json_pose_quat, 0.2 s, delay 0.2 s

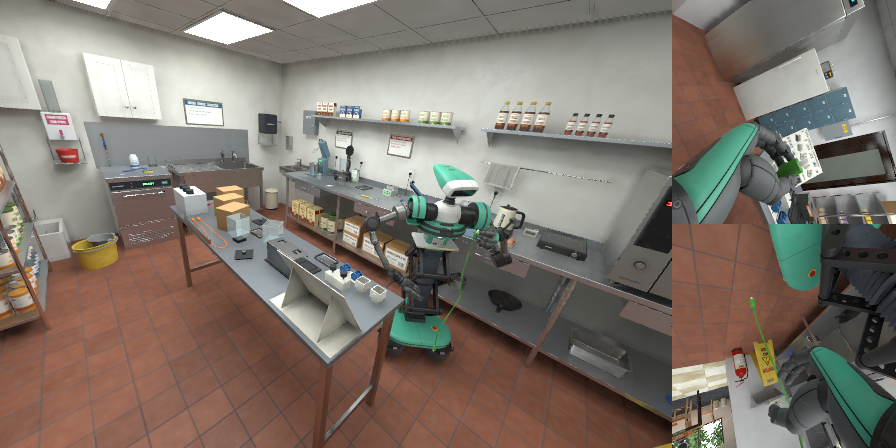R 356 -161 751, 77 64 -1, -45 54 -71, 38, tips 15 21 124, 24 73 125, 6 73 126, -10 40 66, -21 39 60. L 429 7 1217, 0 -99 14, -95 5 31, 16, tips 16 -29 124, 25 -59 125, 5 -61 126, -11 -43 56, -22 -42 51. Base. Camera 1576 -694 1679, -92 -1 -38, -5 99 9
{"right": {"position": [0.356, -0.161, 0.751], "rotation": [0.703, -0.481, 0.523, -0.035], "gripper": 0.038, "thumb": [0.015, 0.021, 0.124], "index": [0.024, 0.073, 0.125], "middle": [0.006, 0.073, 0.126], "ring": [-0.010, 0.040, 0.066], "little": [-0.021, 0.039, 0.060]}, "left": {"position": [0.429, 0.007, 1.217], "rotation": [0.612, 0.531, -0.385, 0.441], "gripper": 0.016, "thumb": [0.016, -0.029, 0.124], "index": [0.025, -0.059, 0.125], "middle": [0.005, -0.061, 0.126], "ring": [-0.011, -0.043, 0.056], "little": [-0.022, -0.042, 0.051]}, "base": [0.000, 0.000, 0.000]}

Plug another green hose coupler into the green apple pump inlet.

{"right": {"position": [0.346, -0.137, 0.747], "rotation": [0.676, -0.454, 0.574, 0.087], "thumb": [0.015, 0.020, 0.124], "index": [0.023, 0.074, 0.125]}, "left": {"position": [0.424, 0.012, 1.324], "rotation": [0.629, 0.513, -0.421, 0.405], "gripper": 0.001, "thumb": [0.019, -0.057, 0.113], "index": [0.021, -0.046, 0.120], "middle": [0.006, -0.048, 0.120]}}
